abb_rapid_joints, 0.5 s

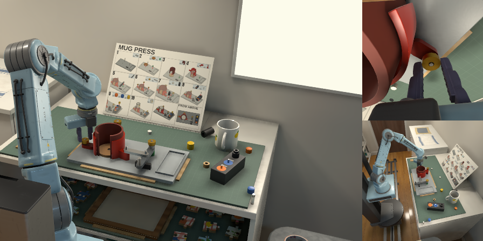R joints -43 28 -41 111 9 57 108, 507 95 923, 1 0 -100, -72 70 -1, 26. Torso joints 442. Base. Camera -823 -572 1762, 86 22 -46, 27 -96 5
MoveAbsJ [-43.1,28.3,-41.3,110.7,9.0,57.5,108.0], vmax, fine, tool0;
g_MoveTo 26.4;
Set_torso [442.1];
Set_base [0.0,0.0,0.0];

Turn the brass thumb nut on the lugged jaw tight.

MoveAbsJ [-33.7,26.4,-27.3,109.0,1.0,56.3,70.4], vmax, fine, tool0;
g_MoveTo 41.4;
